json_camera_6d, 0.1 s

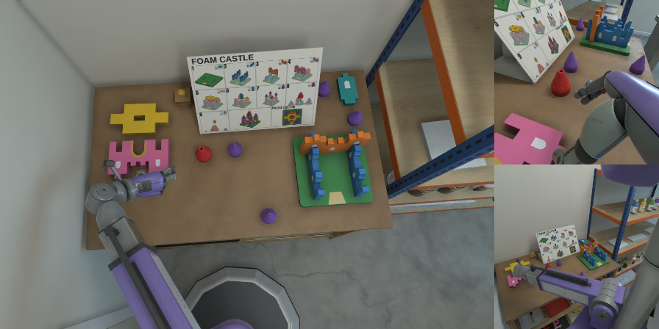R -289 22 1122, -2 -25 97, 100 -5 1, 79, tips 15 0 122, 24 94 122, 6 95 123, -8 31 78, -18 32 70. Base. Camera 2004, 0 -28 -96
{"arm": {"position": [-0.289, 0.022, 1.122], "rotation": [-0.047, -0.966, -0.254, 0.999, -0.051, 0.010], "gripper": 0.079, "thumb": [0.015, 0.000, 0.122], "index": [0.024, 0.094, 0.122], "middle": [0.006, 0.095, 0.123], "ring": [-0.008, 0.031, 0.078], "little": [-0.018, 0.032, 0.070]}, "base": [0.000, 0.000, 0.000]}

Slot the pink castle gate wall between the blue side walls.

{"arm": {"position": [-0.289, 0.022, 1.122], "rotation": [-0.047, -0.966, -0.255, 0.999, -0.051, 0.011], "gripper": 0.080, "thumb": [0.015, 0.000, 0.122], "index": [0.023, 0.095, 0.122], "middle": [0.006, 0.096, 0.123], "ring": [-0.008, 0.031, 0.078], "little": [-0.018, 0.032, 0.071]}, "base": [0.030, 0.008, 0.000]}
